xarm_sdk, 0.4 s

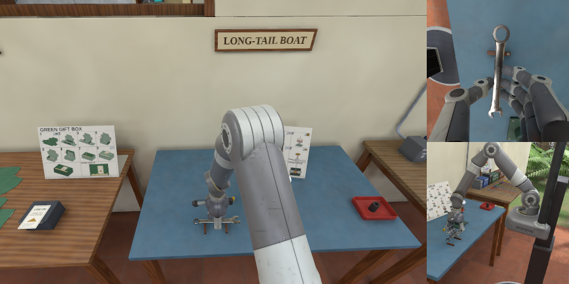R 525 123 73, 1 0 -100, 100 1 1, 12, tips 0 -20 176, 30 16 177, 0 15 178, -30 15 178. Base. Camera 26 155 928, 78 -2 -63, -3 -100 0
arm.set_servo_cartesian([525.1, 122.7, 73.0, 179.7, 0.3, 90.9])
arm.set_gripper_position(65)
arm.move_thumb(0.0, -19.5, 175.9)
arm.move_index(30.3, 15.9, 177.3)
arm.move_middle(0.0, 15.5, 177.7)
arm.move_ring(-30.3, 15.1, 178.0)
base.move(0.0, 0.0, 0.0)

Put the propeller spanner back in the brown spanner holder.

arm.set_servo_cartesian([523.9, 127.4, 28.5, 179.5, -0.2, 90.8])
arm.set_gripper_position(0)
arm.move_thumb(0.0, 5.5, 164.4)
arm.move_index(30.3, 3.9, 172.4)
arm.move_middle(0.0, 4.2, 173.3)
arm.move_ring(-30.3, 1.0, 172.0)
